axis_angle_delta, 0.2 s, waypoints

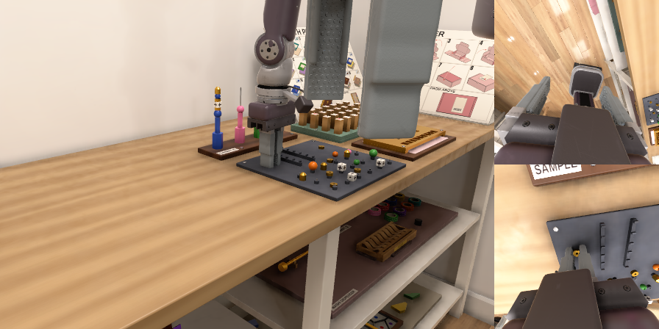R 393 -381 13, -1 0 -100, -77 -64 0, 13. L 470 198 254, 0 0 -100, 0 -100 0, 94. Base. Camera 576 457 303, -15 -93 -33, -99 15 3

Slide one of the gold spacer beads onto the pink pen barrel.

right position: 0.2 -1.2 4.3; rotation: -0.06 -0.49 0.87 0.4; gripper: 1.0
left position: 0.0 0.0 0.0; rotation: -0.56 -0.83 0.03 0.1
base: 0.0 0.0 0.0
